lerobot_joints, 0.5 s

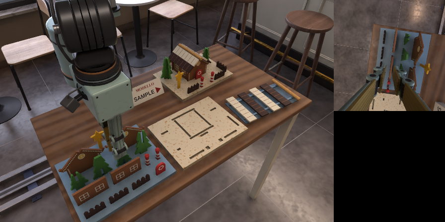R joints 14 42 86 0 52 -104, 872 -203 189, 0 0 -100, -100 -1 0, 22. Torso joints 152. Base. Camera 1289 -323 723, -59 40 -70, 57 82 -1
{"j1.pos": 13.5, "j2.pos": 42.1, "j3.pos": 86.1, "j4.pos": -0.2, "j5.pos": 51.9, "j6.pos": -104.2, "grip.pos": 12, "t1.pos": 152.4, "forward.pos": 0.0, "left.pos": 0.0, "turn_left.pos": 0.0}

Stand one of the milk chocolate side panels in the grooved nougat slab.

{"j1.pos": 13.0, "j2.pos": 43.4, "j3.pos": 88.9, "j4.pos": -0.2, "j5.pos": 47.7, "j6.pos": -103.6, "grip.pos": 12, "t1.pos": 152.3, "forward.pos": 0.0, "left.pos": -0.3, "turn_left.pos": 0.0}
